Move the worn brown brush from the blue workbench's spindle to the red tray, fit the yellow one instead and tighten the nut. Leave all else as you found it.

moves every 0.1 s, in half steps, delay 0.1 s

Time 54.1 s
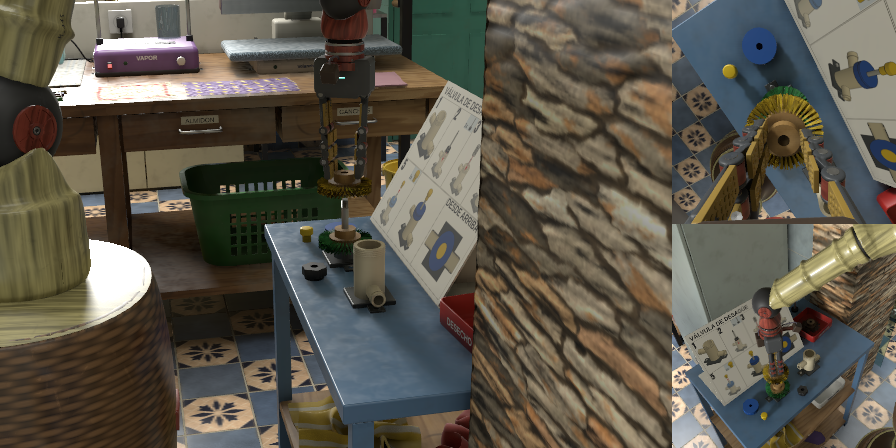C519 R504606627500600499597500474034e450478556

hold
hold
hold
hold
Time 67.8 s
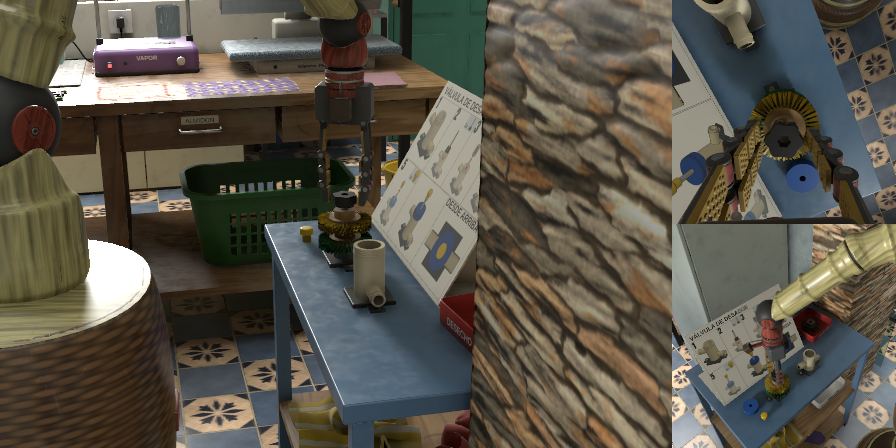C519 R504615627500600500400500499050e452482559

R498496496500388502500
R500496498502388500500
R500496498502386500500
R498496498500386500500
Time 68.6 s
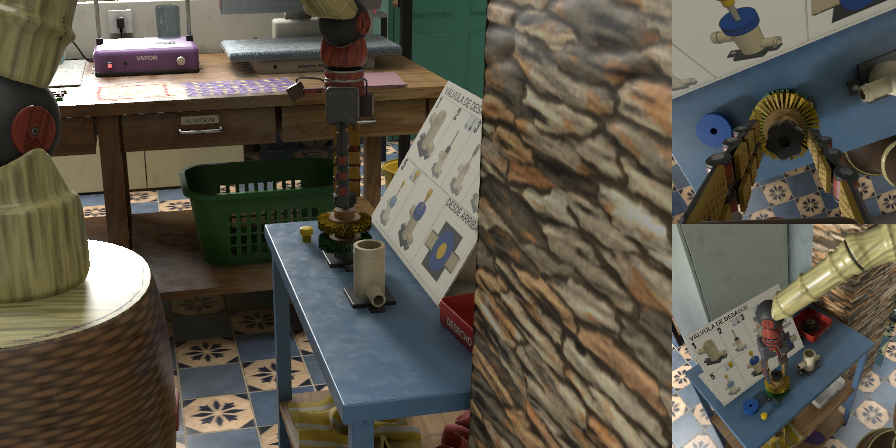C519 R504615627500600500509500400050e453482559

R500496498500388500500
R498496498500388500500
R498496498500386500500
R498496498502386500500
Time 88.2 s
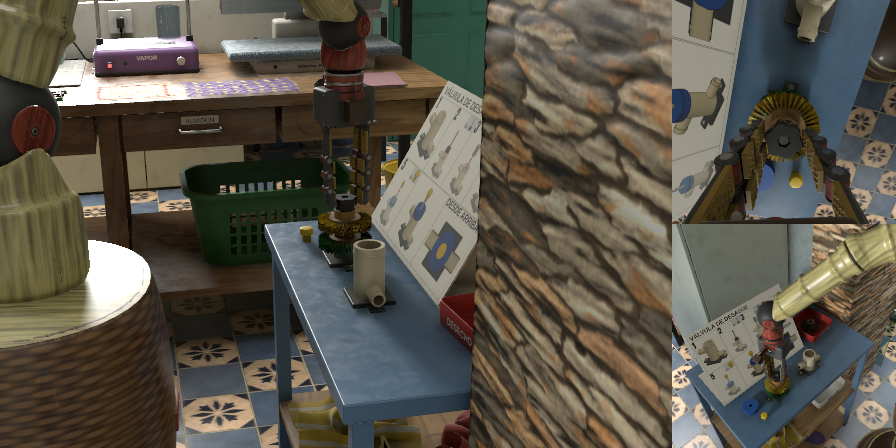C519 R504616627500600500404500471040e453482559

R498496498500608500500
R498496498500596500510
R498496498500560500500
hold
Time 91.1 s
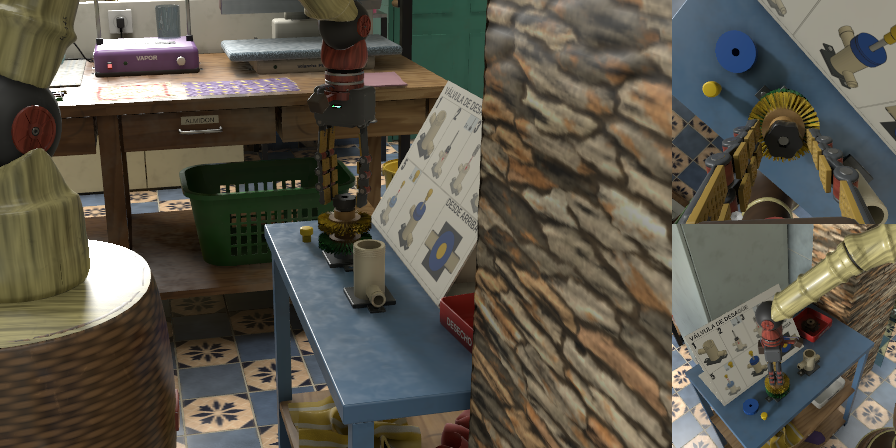C519 R504616627500600500595500470050e453482560

R498496498500388500500
R498496498500388500500
R500496496500386500500
R498496498500386500500
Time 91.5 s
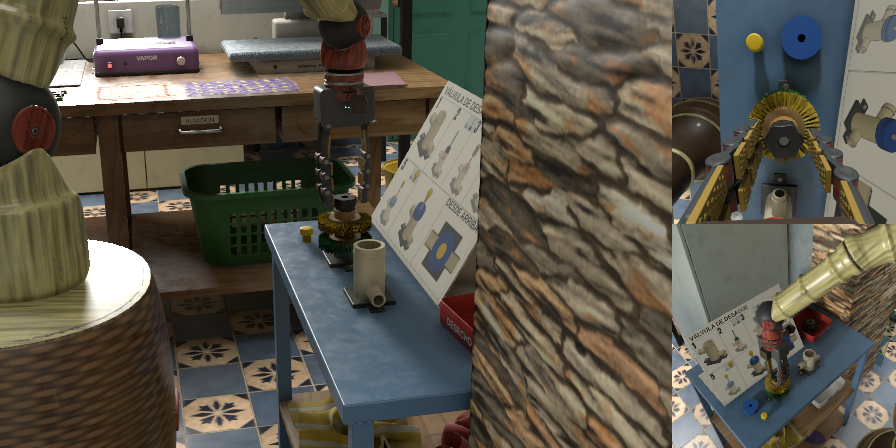C519 R504616627500600500587500550050e453482560

R498496498500388500500
R498496498500388502500
R498496498502386502500
R500496498502388500482
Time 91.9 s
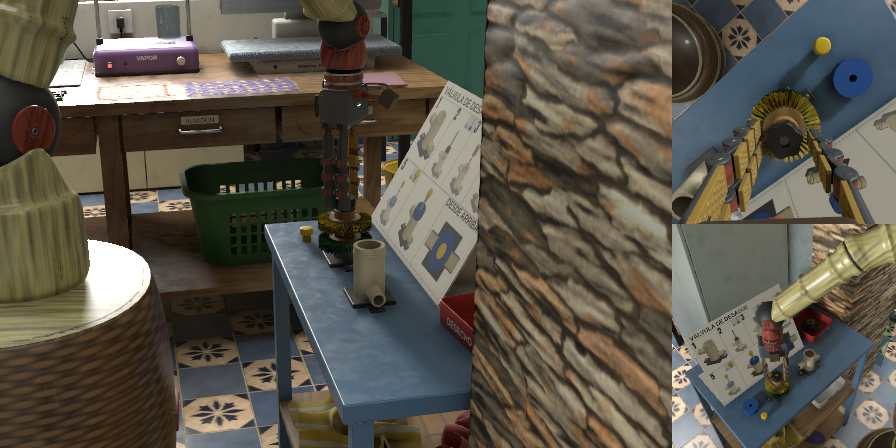C519 R504616627500600500521500598050e453482560

R498496496500402500500
R498496496500422500500
R498496498500454500500
hold
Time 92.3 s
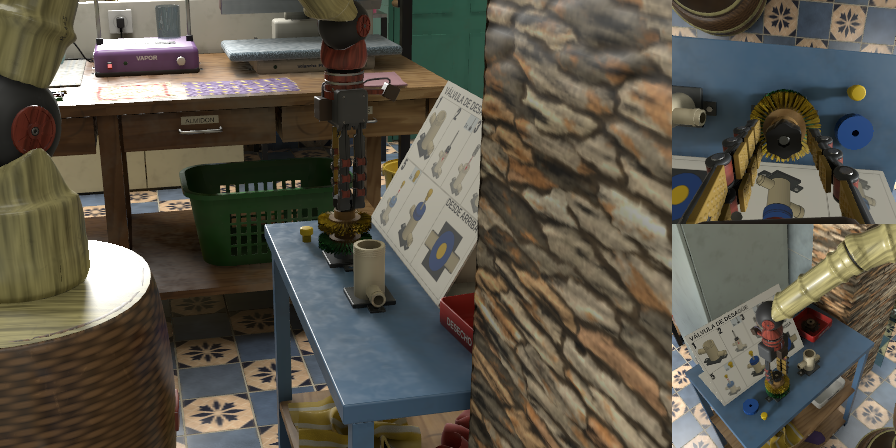C519 R504616627500600500457500591047e453482560

hold
R498496498500500500490
R498496498500500500490
R498496498502500500490
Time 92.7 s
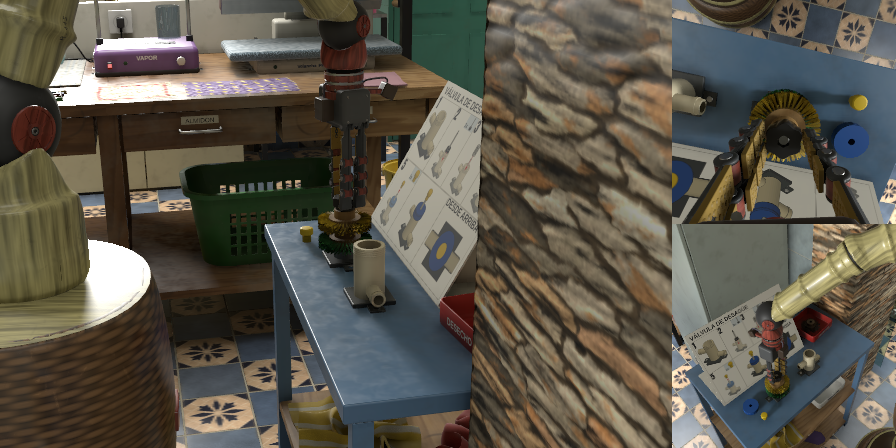C519 R504616627500600500455500589040e453482560

hold
R498496498500508500500
R498496498500546500500
R498496498500588500500
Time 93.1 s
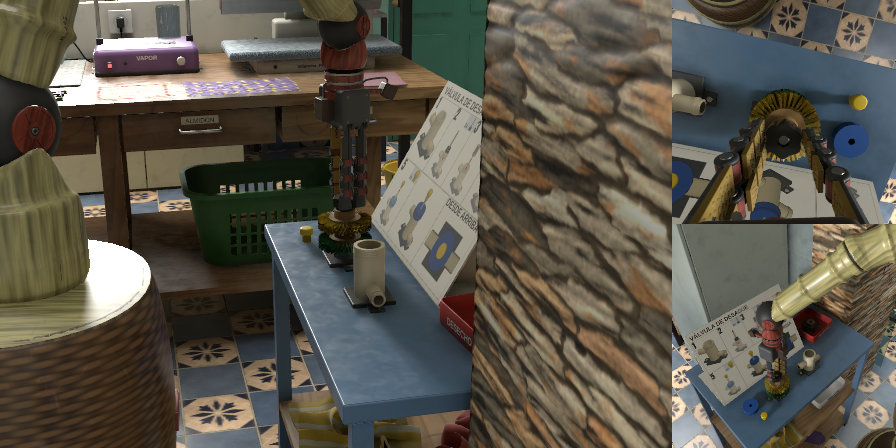C519 R504616627500600500460500592040e453482560

R498496498500608500500
R498496498500612500500
R498496498500612498500
R498496498500614498500
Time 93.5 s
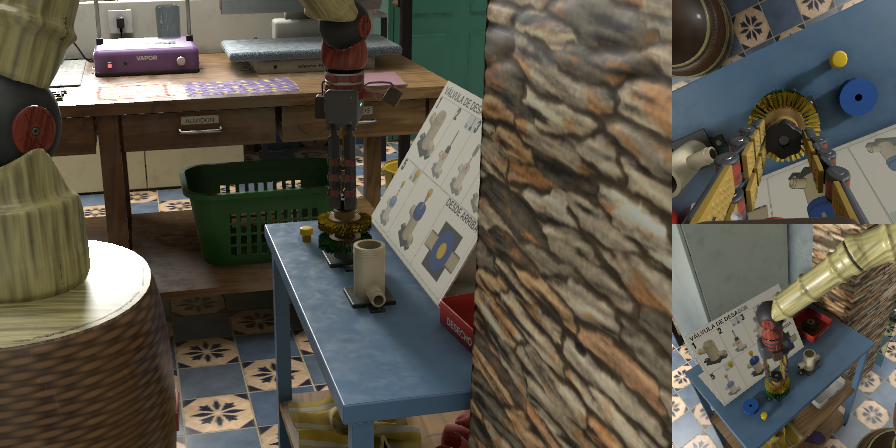C519 R504616627500600500536500593040e453482560

R498496498500614500500
R498496498500612500500
R498496498500612500500
R498496498500612498500
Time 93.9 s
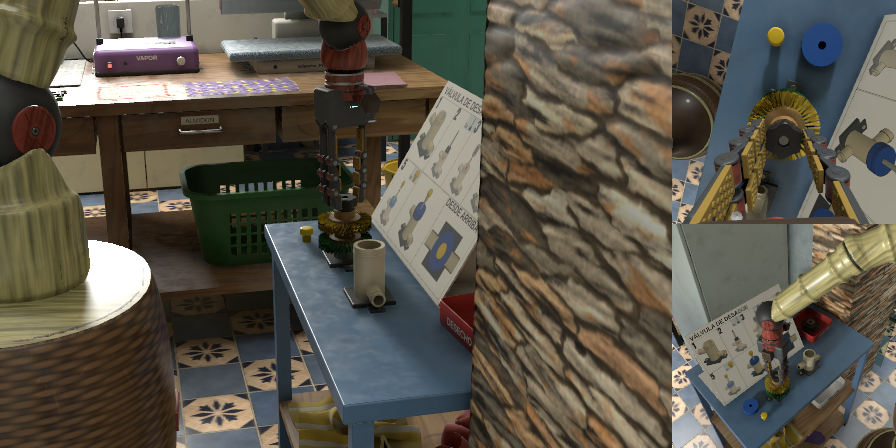C519 R504616627500600500593500537040e453482560

R498496498500614498500
R498496498500614498500
R498496498500612498500
R498496498500612498500
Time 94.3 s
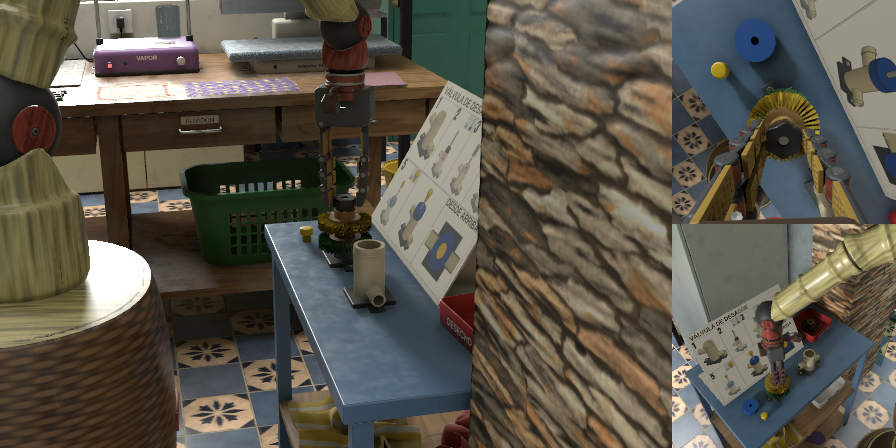C519 R504616626499600500590500456040e453483560

R498496498500612498500
R498496498498614498500
R498496498498614498500
R498496498498612498500
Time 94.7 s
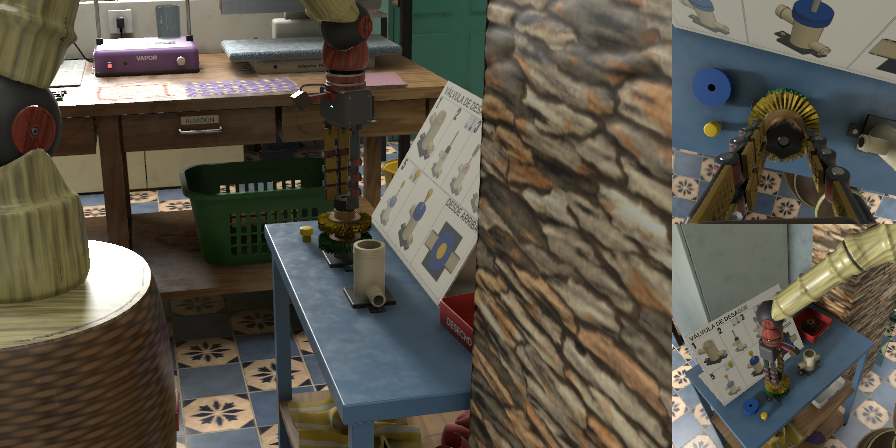C519 R504616626499600501528501404040e453482560

R498496498498612498500
R498496498498612498500
R498496498498612500500
R498496498498610500500
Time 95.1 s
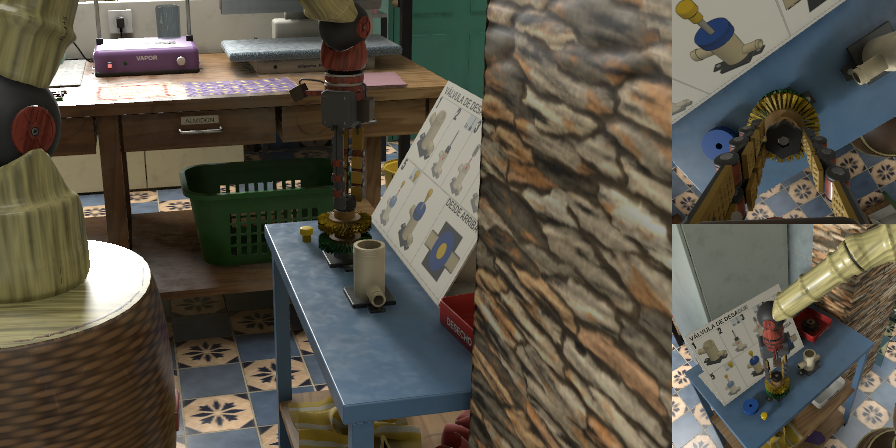C519 R504616626500600501449501414040e453482560

R500496498498596500500
R500496498498578500500
R500496498500560502500
R500496498500548502500
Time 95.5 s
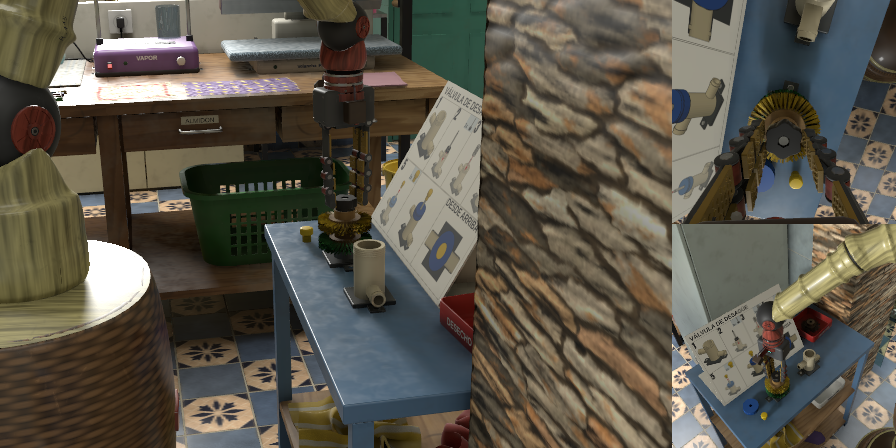C519 R504616627500600500407500463040e453482560

R500496498500536500500
R498496498500528500500
R498496498500516500500
Re504518504
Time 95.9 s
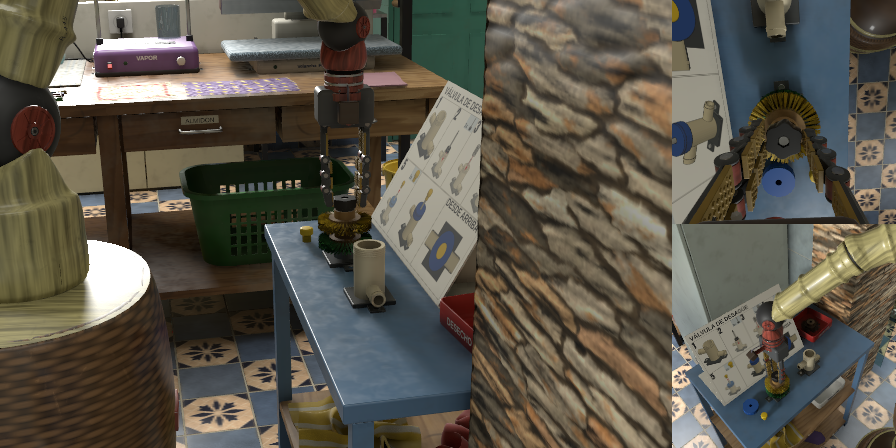C519 R504616627500600500401500486040e453482560

hold
hold
R500496498500504500515
hold
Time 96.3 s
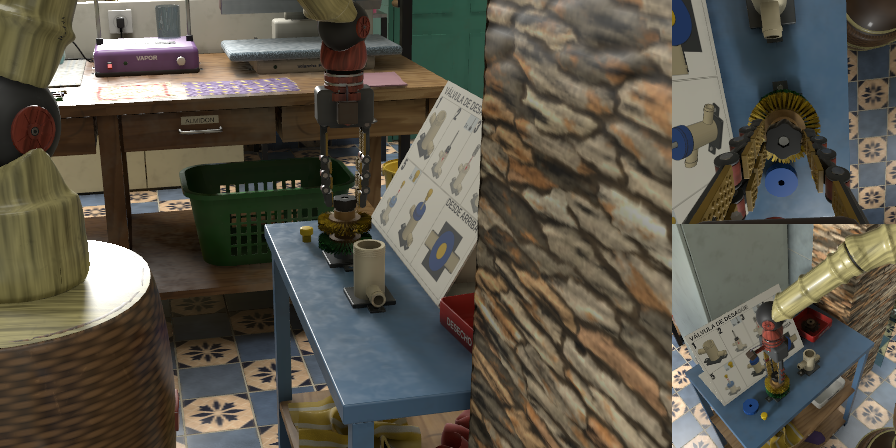C519 R504616627500600500401500486040e453483560

hold
hold
hold
hold
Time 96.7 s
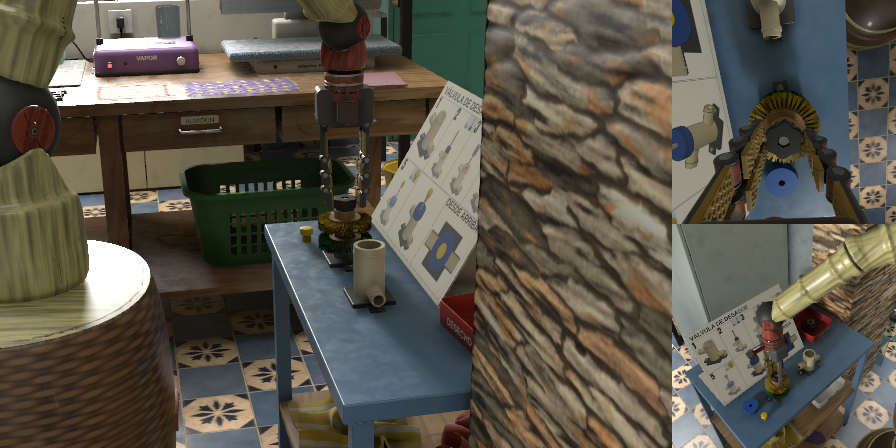C519 R504616627500600500401500487045e453483560

hold
hold
hold
hold
R498476498
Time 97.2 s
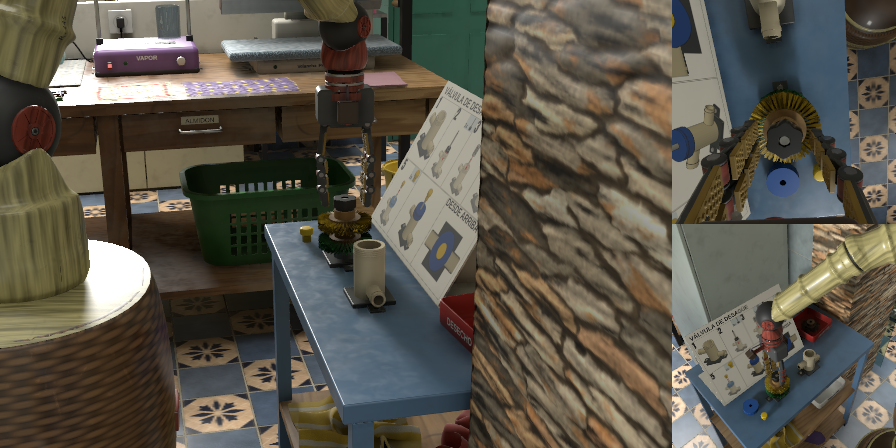C519 R504616627500600500401500488055e453483560

R498450496502500500540
R493420491511500493540
R484406479521500484540
R471406462526500480540
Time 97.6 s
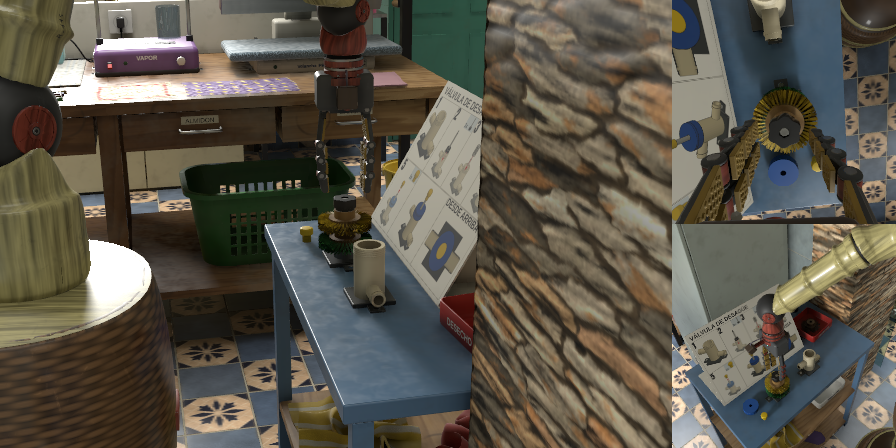C519 R503605626504600505401504488055e446473550

R458420445528500478540
R453434440528500478540
R455444441526500480540
R466460455519500486535e448470430
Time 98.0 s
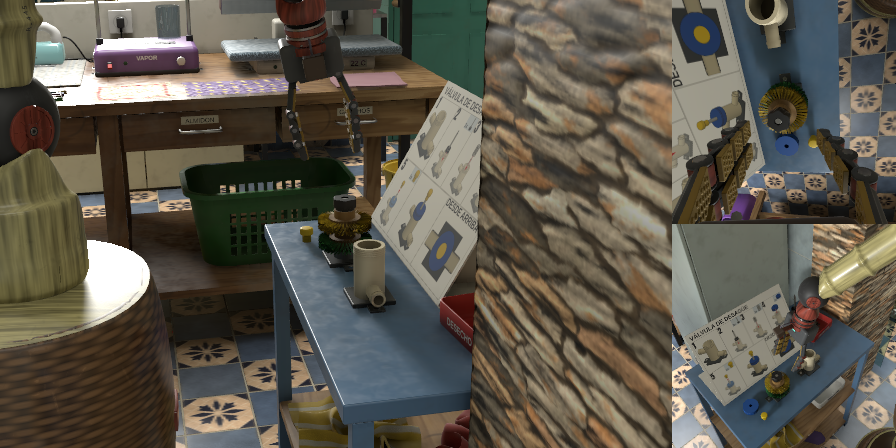C519 R494589615520594526403523491079e428460527

R478474470511500491500e468482456
R491486487506500496500e489492483
hold
hold
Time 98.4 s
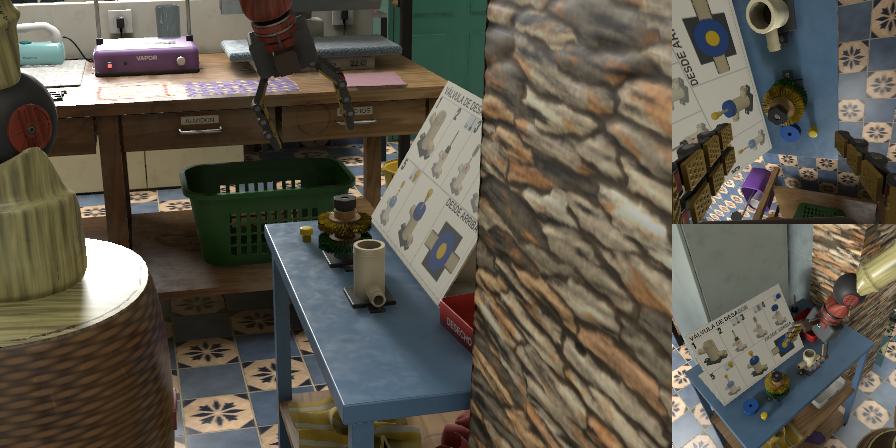C519 R491584609526590534405530493110e423457521

hold
hold
hold
R496496496
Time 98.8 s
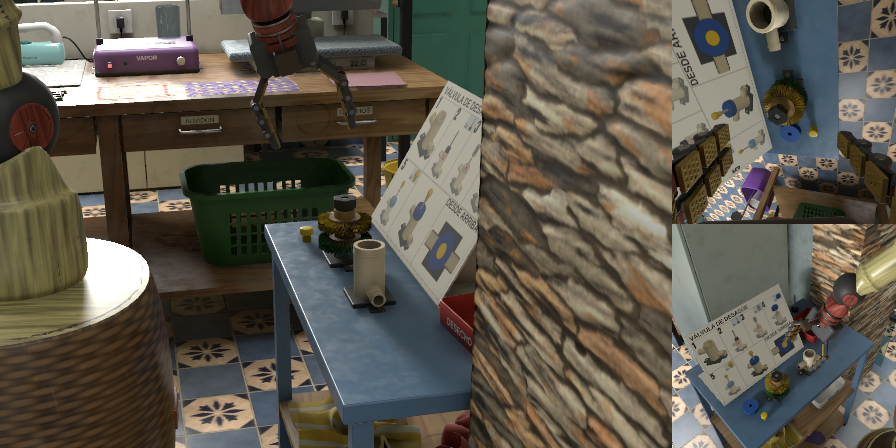C519 R491584609526591534405530493110e423457520

hold
R498496496
hold
hold
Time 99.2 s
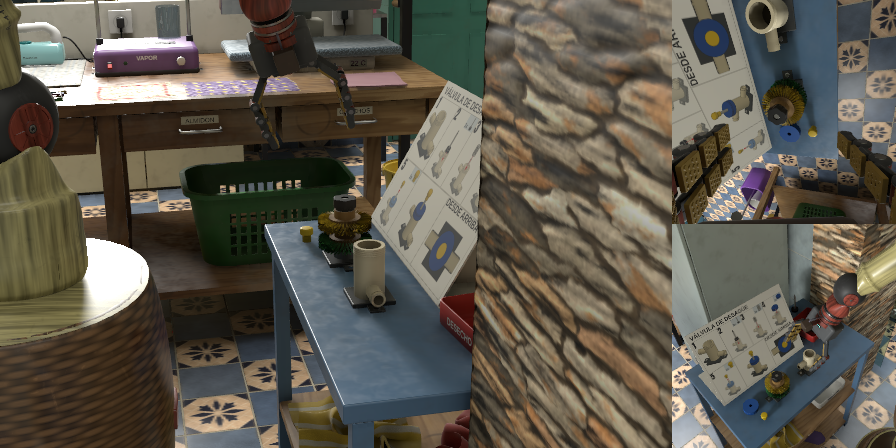C519 R490584609526591534405530493110e422457520

hold
R498496498
hold
hold
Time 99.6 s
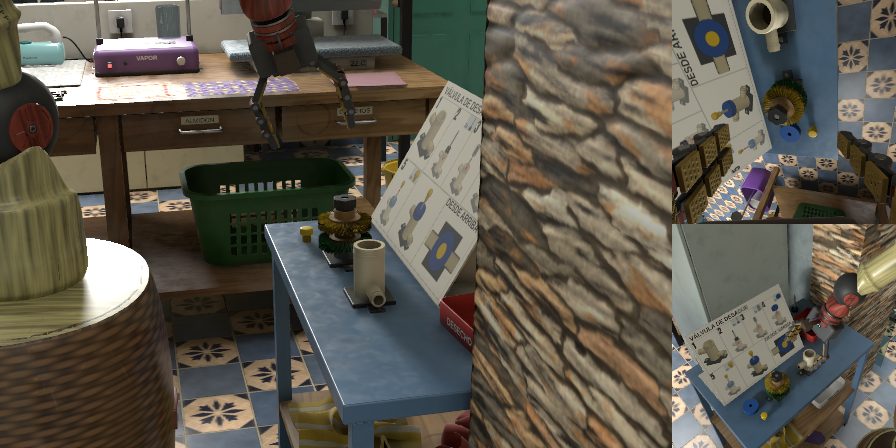C519 R490584609526591534405530493110e422457520

hold
hold
hold
hold
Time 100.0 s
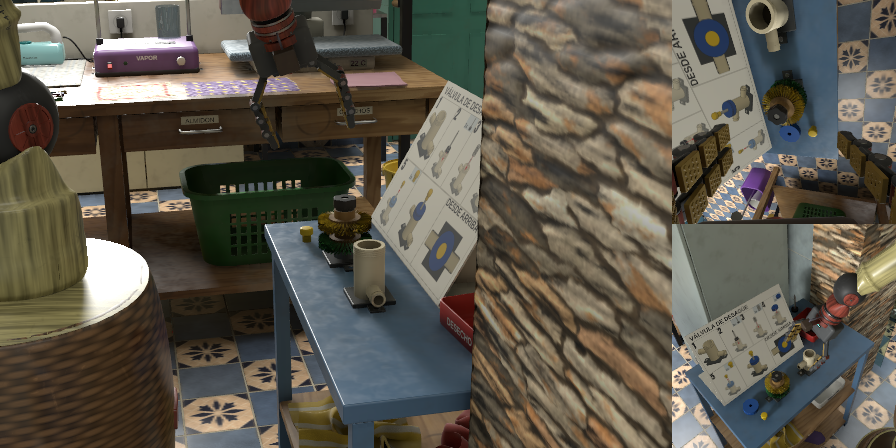C519 R490584609526591534405530493110e422457520

done
